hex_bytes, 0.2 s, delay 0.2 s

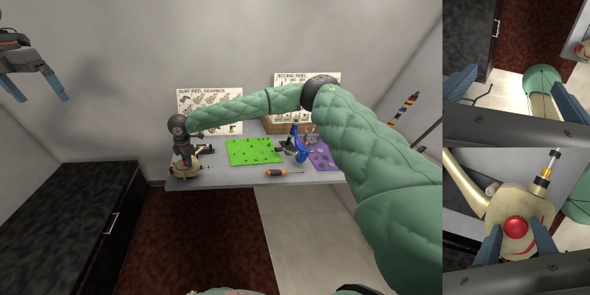R -163 534 503, 0 100 0, 62 0 -78, 42. L -533 186 438, 0 100 0, 100 0 7, 110. Base. Head -4 41. Camera 1418, 0 66 75, 100 0 0

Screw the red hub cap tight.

8058077FB7FA7EA3DB9D4800800800800800800000800800800800800
